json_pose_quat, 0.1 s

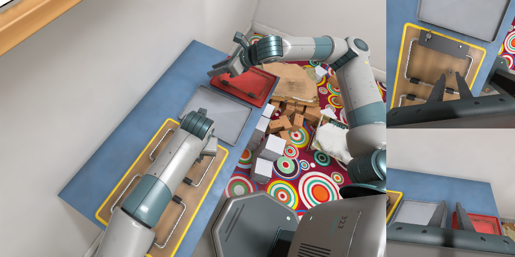R 668 -389 128, 67 3 -74, 4 -100 0, 34. L 533 -34 68, 0 0 -100, -88 -48 0, 32. Camera 442 141 735, 22 -38 -90, -84 -55 3
{"right": {"position": [0.668, -0.389, 0.128], "rotation": [0.007, -0.933, -0.018, -0.360], "gripper": 0.034}, "left": {"position": [0.533, -0.034, 0.068], "rotation": [0.000, 0.859, -0.511, 0.001], "gripper": 0.032}}

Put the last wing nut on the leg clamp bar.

{"right": {"gripper": 0.035}, "left": {"position": [0.533, -0.034, 0.063], "rotation": [0.000, 0.859, -0.512, 0.001]}}
